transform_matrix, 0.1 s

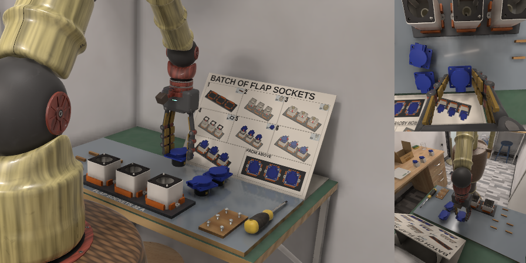R 698 228 90, 1 0 -100, -1 100 0, 62. Camera -309 -507 559, 79 53 -31, 57 -82 5
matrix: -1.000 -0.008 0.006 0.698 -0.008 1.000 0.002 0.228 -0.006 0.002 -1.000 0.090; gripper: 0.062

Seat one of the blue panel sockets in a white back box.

matrix: -1.000 -0.008 0.000 0.656 -0.008 1.000 0.003 0.261 0.000 0.003 -1.000 0.109; gripper: 0.052
